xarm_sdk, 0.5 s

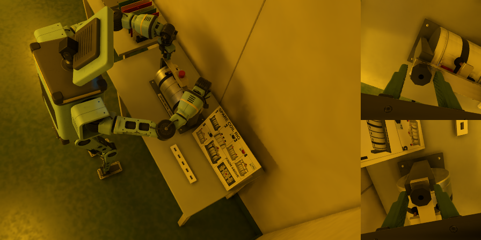R 569 -318 278, 0 0 -100, -100 -2 0, 45. L 567 67 279, 0 0 -100, 20 -98 0, 46. Base. Camera -57 -943 1826, 28 34 -90, 87 -48 9
right.set_servo_cartesian([569.3, -318.3, 278.4, -179.9, 0.2, -88.9])
right.set_gripper_position(345)
left.set_servo_cartesian([567.1, 66.7, 279.1, 180.0, -0.1, 11.7])
left.set_gripper_position(353)
base.move(0.0, 0.0, 0.0)

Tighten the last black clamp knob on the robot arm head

right.set_servo_cartesian([569.3, -318.3, 278.4, -179.8, 0.2, -90.2])
right.set_gripper_position(0)
left.set_servo_cartesian([567.2, 66.8, 279.1, 180.0, -0.1, 10.7])
left.set_gripper_position(0)
base.move(-0.1, -0.1, 0.0)
